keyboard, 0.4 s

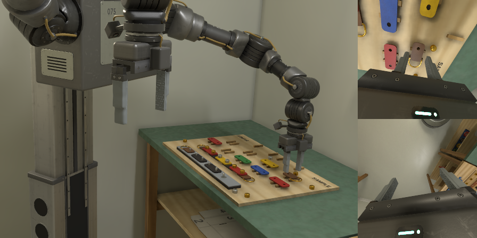R -56 203 786, 0 100 0, 52 0 85, 110. L 422 574 1504, 0 100 0, 92 0 40, 43. Base. Camera 627, 1 27 96, 100 -5 0

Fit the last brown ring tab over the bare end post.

L> a1 f13
